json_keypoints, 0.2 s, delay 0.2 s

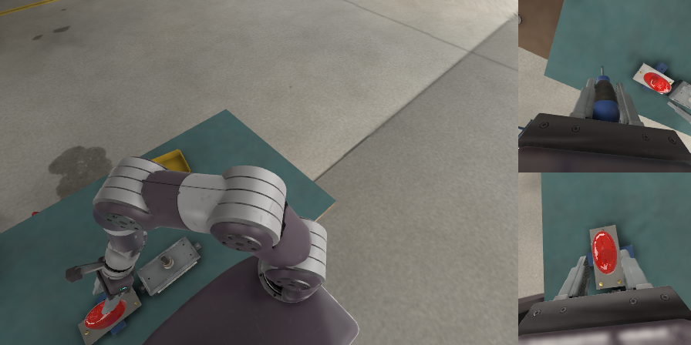R 348 182 125, 0 64 -77, 100 0 0, 50. L 324 441 255, 5 -1 -100, 30 -96 3, 30. Base. Camera -5 -45 858, 43 -38 -82, -66 -75 0
{"right": {"points": [347.5, 105.9, 218.0, 312.8, 182.1, 125.3, 382.4, 182.2, 125.4]}, "left": {"points": [318.4, 443.0, 375.1, 331.5, 417.5, 255.9, 316.7, 465.3, 254.6]}, "base": [0.0, 0.0, 0.000]}

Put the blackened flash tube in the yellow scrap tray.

{"right": {"points": [349.7, 7.7, 211.0, 315.4, 90.0, 123.4, 385.0, 89.9, 123.7]}, "left": {"points": [319.0, 442.6, 375.4, 330.7, 421.6, 256.1, 318.6, 460.7, 255.0]}, "base": [0.0, 0.1, 0.000]}
